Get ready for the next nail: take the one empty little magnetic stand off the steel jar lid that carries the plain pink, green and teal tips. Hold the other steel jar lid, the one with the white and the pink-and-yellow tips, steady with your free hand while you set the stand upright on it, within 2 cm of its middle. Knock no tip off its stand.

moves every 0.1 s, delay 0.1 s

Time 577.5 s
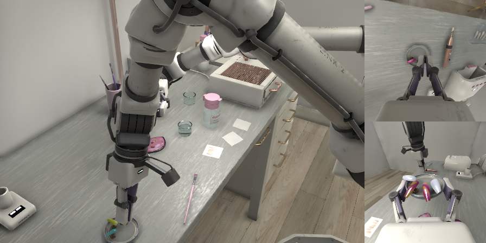C535 R473619435486500401401500514075e550583472 L468637365485595472453468418004e505518351

L506461548504520494500
L506460550505520494500
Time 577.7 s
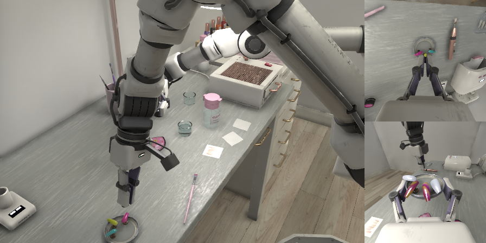C535 R473619435486500401401500514075e550583472 L468631373485596475443471423004e511513357

L505460549506521494500
L505460549506521494500
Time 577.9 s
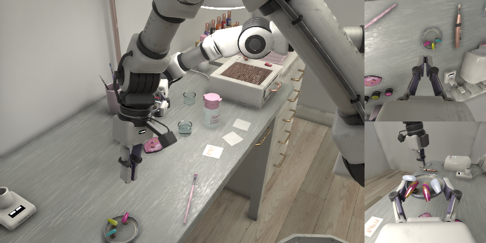C535 R473619435486500401401500514075e550583472 L470621385486597481430476433004e521507367

L506461550506521494500
L505462552506521494500
